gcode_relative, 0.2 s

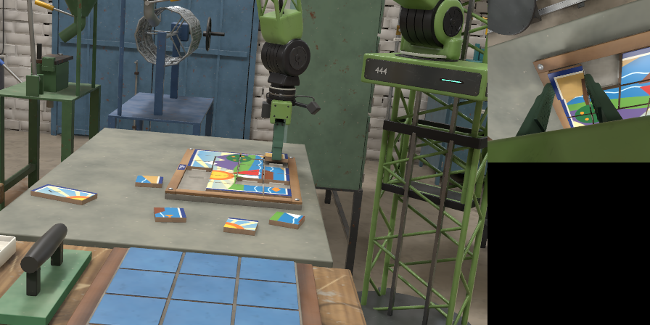R 561 -111 17, 0 0 -100, 77 63 0, 54. Base. Camera 1869 879 391, -75 -62 -24, -65 75 8

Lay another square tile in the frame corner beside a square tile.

G91 G1 X0.0 Y-0.1 Z-5.2 A0.0 B0.0 C0.0 S43.0
